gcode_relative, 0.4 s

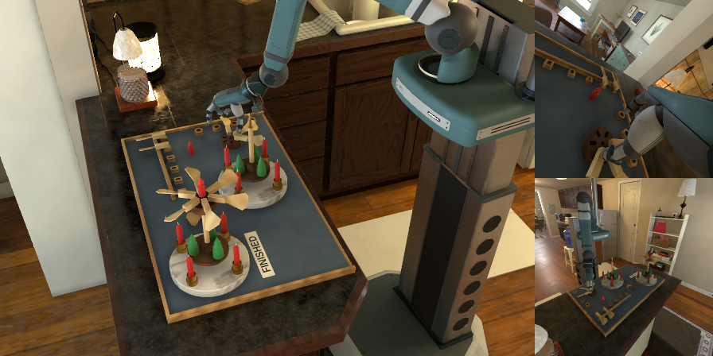R 486 -373 991, 12 -11 -99, 73 -67 16, 49, tips 15 3 124, 15 91 125, 6 44 74. Base. Camera 955 994 2008, -31 -70 -65, -91 41 -1

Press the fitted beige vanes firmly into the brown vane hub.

G91 G1 X0.2 Y0.5 Z-15.3 A0.3 B0.1 C0.0 S49.2
